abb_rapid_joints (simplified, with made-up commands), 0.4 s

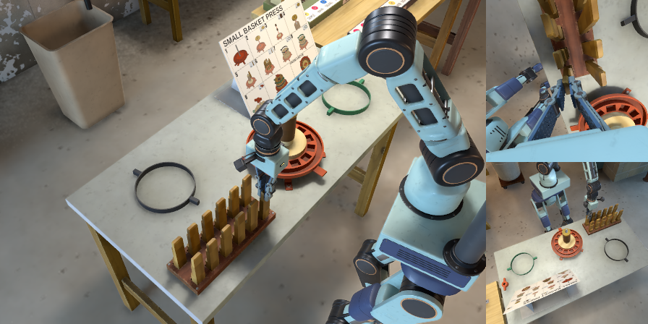R joints -35 30 -22 121 20 33 -80, 421 113 142, 0 0 -100, 98 -20 0, 11. Torso joints 408. Base. Camera 77 817 1176, 33 -56 -76, -87 -50 -1
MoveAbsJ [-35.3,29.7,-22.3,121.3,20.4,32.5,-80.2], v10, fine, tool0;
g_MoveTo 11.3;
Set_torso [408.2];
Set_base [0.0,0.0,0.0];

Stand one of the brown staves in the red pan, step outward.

MoveAbsJ [-35.9,28.6,-23.0,121.2,19.6,33.7,-79.5], v20, fine, tool0;
g_MoveTo 0.2;
